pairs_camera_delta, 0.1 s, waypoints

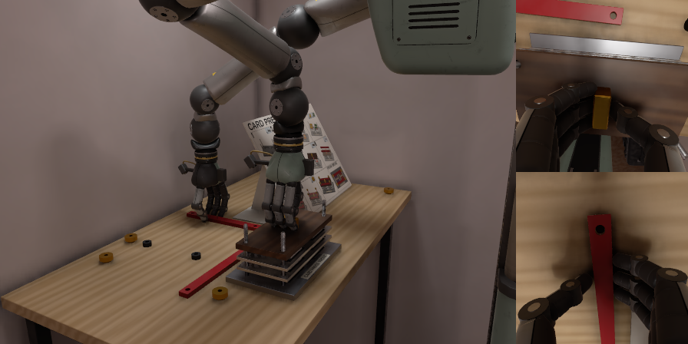R -132 114 1215, 2 96 26, 49 -24 84, 23, tips 0 -20 143, 23 21 145, 0 21 145, -23 21 145. L 61 98 935, 0 97 24, 50 -21 84, 12, tips 0 15 143, 23 -15 146, 0 -15 146, -23 -15 146. Base. Camera 1250, -2 -96 -27

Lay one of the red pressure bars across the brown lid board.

R: position x=+1 y=+0 z=+0 rotation rx=+0.0 ry=+0.2 rz=+0.1 grip=+3 thumb thumb_x=+0 thumb_y=-6 thumb_z=+2 index index_x=+0 index_y=-3 index_z=+2 middle middle_x=+0 middle_y=-3 middle_z=+2 ring ring_x=+0 ring_y=-2 ring_z=+1 | L: position x=+0 y=+0 z=+0 rotation rx=+0.1 ry=+0.0 rz=+0.0 grip=-12 | base forward=+0 left=+0 turn_left=+0.0
